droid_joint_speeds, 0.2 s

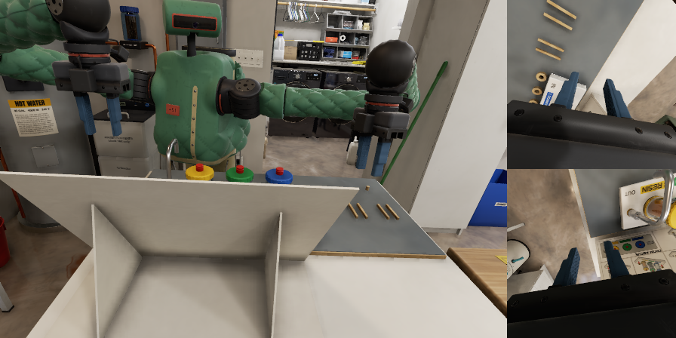R joints 106 16 -83 93 -74 100 -116, 710 125 1144, -1 0 -100, -27 96 0, 40. L joints 63 94 -42 113 95 -101 -39, 559 654 1085, 13 3 -99, 86 50 12, 40. Torso joints 558. Base. Camera 1135 522 1314, -88 -19 -43, -24 97 6

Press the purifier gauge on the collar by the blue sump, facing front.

[0.00, 0.00, 0.00, 0.00, 0.00, 0.00, 0.00, 0.64, 0.00, 0.00, 0.00, -0.01, 0.00, 0.00, -0.01, 0.64, 0.000, 0.000, 0.000, 0.00]
